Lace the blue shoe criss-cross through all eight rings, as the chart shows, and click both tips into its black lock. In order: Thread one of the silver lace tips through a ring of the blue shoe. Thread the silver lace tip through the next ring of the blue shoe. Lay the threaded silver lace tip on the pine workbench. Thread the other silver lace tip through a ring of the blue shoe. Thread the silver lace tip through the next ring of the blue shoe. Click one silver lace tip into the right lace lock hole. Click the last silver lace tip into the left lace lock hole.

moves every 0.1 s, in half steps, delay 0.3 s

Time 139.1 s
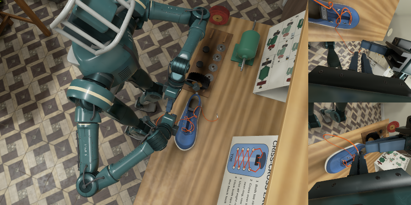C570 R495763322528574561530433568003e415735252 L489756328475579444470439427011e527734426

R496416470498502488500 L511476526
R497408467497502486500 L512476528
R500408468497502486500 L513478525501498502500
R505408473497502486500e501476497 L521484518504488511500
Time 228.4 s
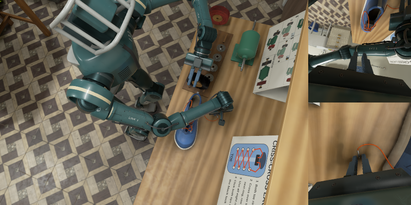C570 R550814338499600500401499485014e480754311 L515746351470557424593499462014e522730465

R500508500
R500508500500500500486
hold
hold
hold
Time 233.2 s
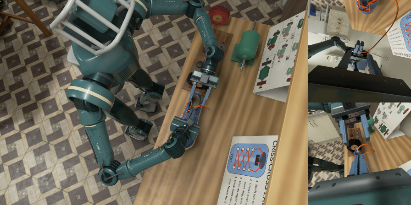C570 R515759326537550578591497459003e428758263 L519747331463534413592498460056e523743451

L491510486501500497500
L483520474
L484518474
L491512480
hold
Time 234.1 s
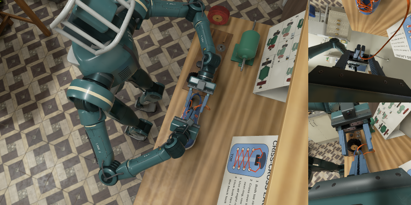C570 R515759326537550578591497459003e428758263 L516751326464535413592497460056e524744446

L499500498500500500460
L500500500500500500460
L500500500500500500467
hold
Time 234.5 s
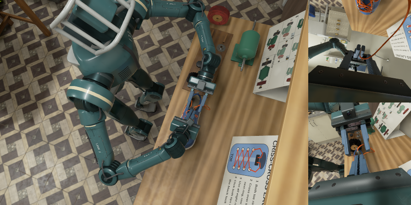C570 R515759326537550578591497459003e428758263 L516751326464535413592497460033e524744446

hold
hold
hold
hold
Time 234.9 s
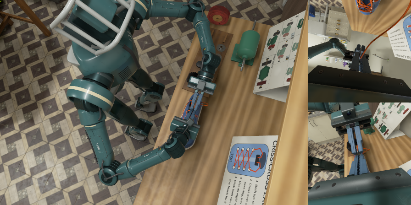C570 R515759326537550578591497459003e428758263 L516751326464535414592497460004e524744446

R500500500500500500510
R500500500500500500506
hold
hold
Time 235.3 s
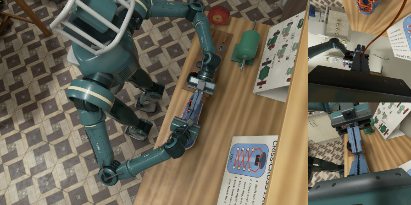C570 R515759326537550578591497459003e428758263 L516751326464535414592497460003e524744446

R498496494
R493490486
R490490478501502504500
R490496476503504509500 L501502502502500499500
R493504479508506518500 L502512506509500497500
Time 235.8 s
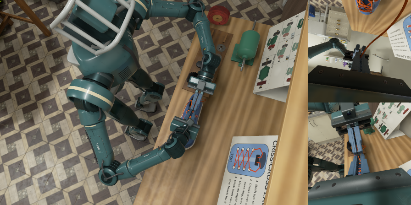C570 R515758325537550578591497459008e427758262 L516751326464535413592497460003e524744446

R499516485511508526500 L501524510518500492500
R501524491512510528500 L505530513524500490500
R502524493514510527500 L505534515526500491500
R502524493514510529500 L505534515526498491500
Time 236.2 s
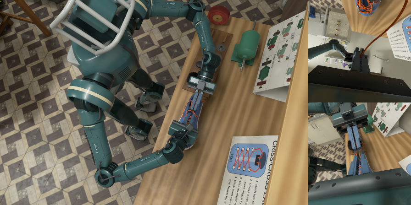C570 R513758320535550579590507456008e426756261 L516753326465539415592497460003e524742446

R502526493512510530500 L503532514526500491500
R502524493512510530500 L503532516526500491500
R502524493514512529500 L505532515526500491500
R502524493514512529500 L505532513525500491500
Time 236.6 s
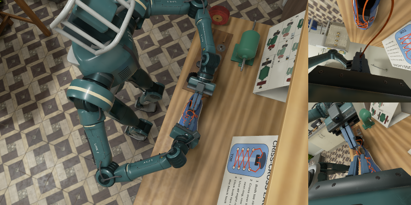C570 R514763319530549582582531451008e426757261 L517760329468557424592498460003e526735445

R502524493512510530500 L505532513523500492500
R502528493510508524500 L503532509516500492500
R501532496507506514500 L499532504
R501532497503504508500 L499528503502500499500
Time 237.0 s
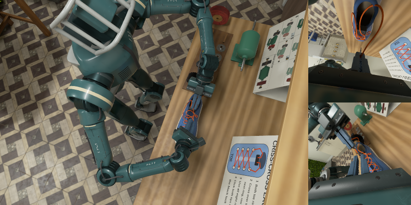C570 R514769317526547584568553449008e427758262 L518767332472573437592500460003e528730441

R502526499 L501524502
R500518500500500500500 L501516502
hold
L500500500
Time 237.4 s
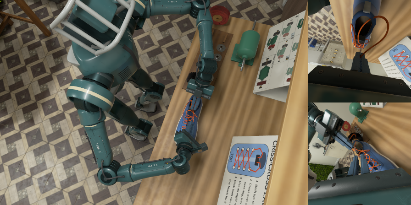C570 R514775316525546585560562449008e426760263 L518774333474577441592500460003e527732441

hold
R500500500
L500500500
L500504500
L500506500501500497500
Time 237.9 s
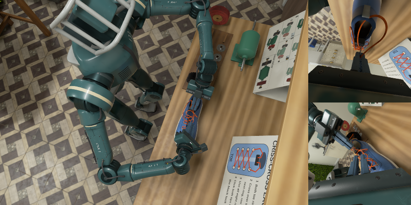C570 R514777316525546585560562450008e426761264 L518775334474577441592500460003e527732441

L500506500
L500504500
hold
hold
hold
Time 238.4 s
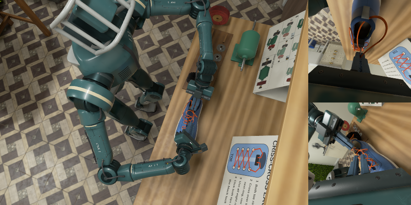C570 R514777316525546585560562450008e426761263 L518776334475577442592499460003e527732441

L500500500498500501500
L500500500496500501500
L499502498496500501500
L499504498496500501500
L500508500
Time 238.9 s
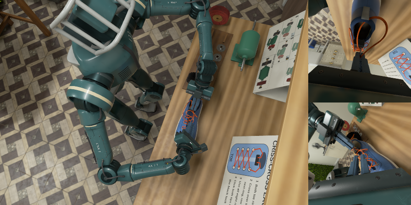C570 R514777316525546585560562450008e426761263 L518777334475577441592499460003e527733441

L501510502
L500514500
L500518500
L500522500
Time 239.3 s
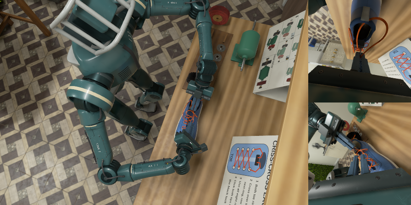C570 R514777316525546585560562450008e426760263 L518777334474575439592499460003e527734442

L500526500
L501526502
L500520500
hold
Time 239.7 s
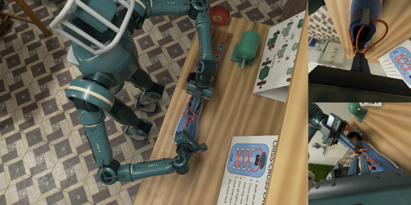C570 R514777317525546585560562449008e426760263 L518779333474575438592498460003e527736442

hold
L501512502
L501508502
L501502502
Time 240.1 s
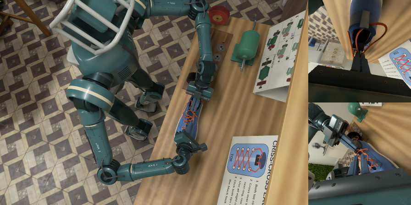C570 R514777317525546585560562449008e426761264 L518780333474574438592498460003e526736442

L501498502
L500496500
hold
hold
